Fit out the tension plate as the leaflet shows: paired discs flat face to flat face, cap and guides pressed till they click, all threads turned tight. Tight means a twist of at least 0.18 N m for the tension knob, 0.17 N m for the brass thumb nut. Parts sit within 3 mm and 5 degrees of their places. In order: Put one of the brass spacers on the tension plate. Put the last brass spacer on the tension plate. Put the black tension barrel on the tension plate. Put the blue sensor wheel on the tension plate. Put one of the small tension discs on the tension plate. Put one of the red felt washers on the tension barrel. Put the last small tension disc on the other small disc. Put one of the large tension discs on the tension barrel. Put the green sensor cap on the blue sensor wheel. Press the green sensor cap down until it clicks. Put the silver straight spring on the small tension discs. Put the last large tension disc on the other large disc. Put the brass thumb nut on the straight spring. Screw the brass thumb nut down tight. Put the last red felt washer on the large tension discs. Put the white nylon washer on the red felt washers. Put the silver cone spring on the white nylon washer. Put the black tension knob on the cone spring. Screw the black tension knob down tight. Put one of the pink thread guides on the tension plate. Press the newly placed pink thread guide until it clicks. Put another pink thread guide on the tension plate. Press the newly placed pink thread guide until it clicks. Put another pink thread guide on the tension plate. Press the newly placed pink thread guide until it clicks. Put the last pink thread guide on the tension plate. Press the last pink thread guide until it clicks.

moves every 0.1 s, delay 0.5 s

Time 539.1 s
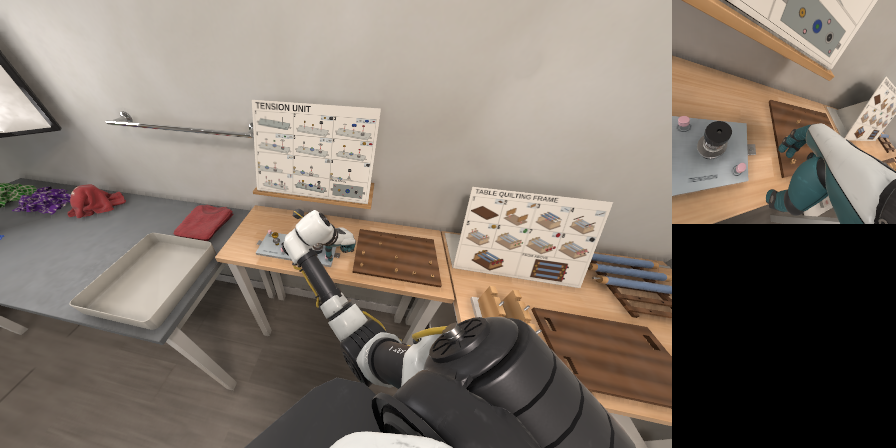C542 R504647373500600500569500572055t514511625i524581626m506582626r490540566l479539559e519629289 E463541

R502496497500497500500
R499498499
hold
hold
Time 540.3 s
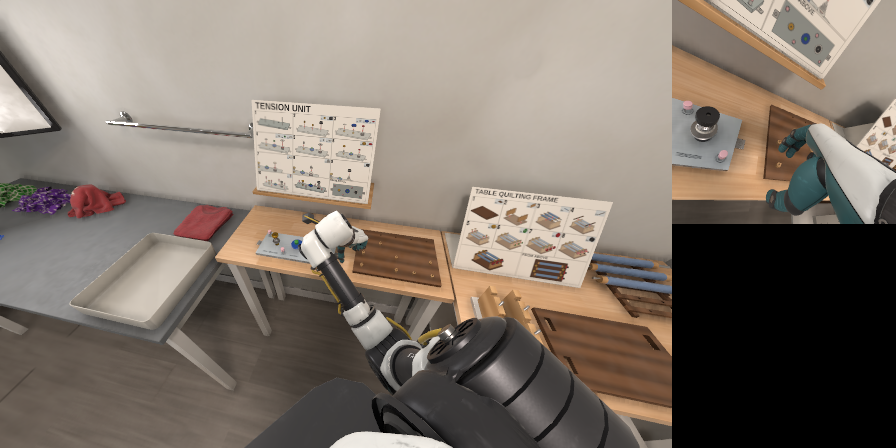C542 R510642370500600500554500584055t514512625i524581626m506582626r490540566l479539559e530631287 E463541

hold
hold
hold
hold
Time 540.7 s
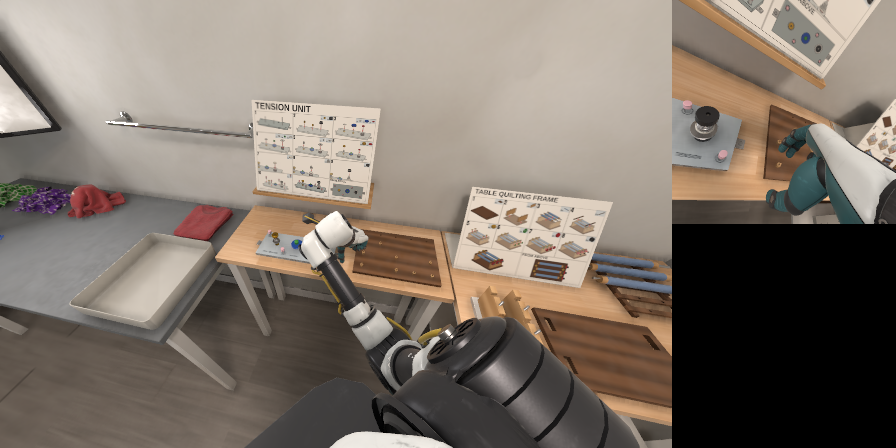C542 R510642370500600500554500584055t514512625i524581626m506582626r490540566l479539559e531631287 E463541

done
